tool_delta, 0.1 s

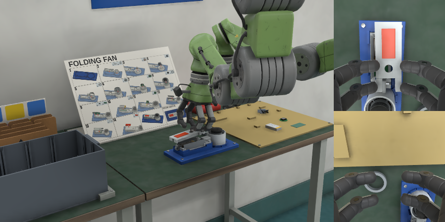R 183 452 1418, 0 100 0, 55 0 -84, 33, tips 18 -24 131, 18 24 131, -18 24 130, -18 -24 130. L 67 476 1267, -15 98 -10, -55 0 84, 26, tips 19 21 131, 18 -21 131, -18 -25 132, -18 24 132. Base. Camera 1327, -1 31 95, 100 3 0

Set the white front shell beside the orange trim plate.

R500499501500500500501t500500500i500501500m500500500r500499500 L533547509499501500500i500500500m500510495r500489495 B500500500
